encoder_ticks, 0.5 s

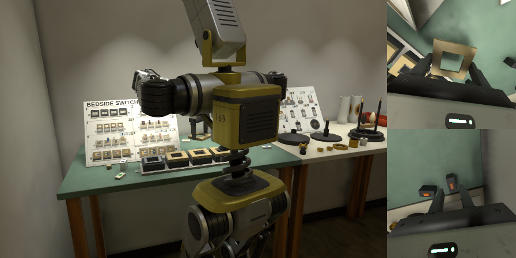R joints 91 52 -106 45 -79 80 -82, 527 -503 77, -1 0 -100, 96 -29 -1, 36. L joints 96 -7 -104 78 99 -76 -73, 396 -111 88, 0 0 -100, 40 -91 1, 85. Torso joints 422. Base. Camera -609 461 429, 85 -45 -26, -48 -88 -2
3081,2635,844,2555,1151,2961,1121,36,3136,1969,863,2935,3170,1178,1218,85,422,0,0,2048

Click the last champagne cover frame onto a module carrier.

3091,2633,820,2556,1168,2952,1120,36,3182,2247,825,3322,3111,1217,1532,74,423,0,0,2048
